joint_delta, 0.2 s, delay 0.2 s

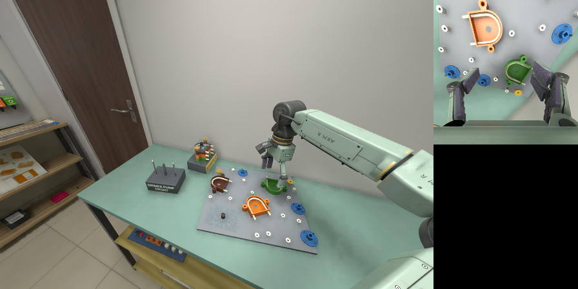R joints 55 111 -79 99 -67 97 -73, 706 -11 927, -1 0 -100, 85 52 -1, 94. Torso joints 561. Base. Camera 240 34 1314, 79 32 -52, 37 -93 0

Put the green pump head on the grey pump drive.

R472473412441454438678491
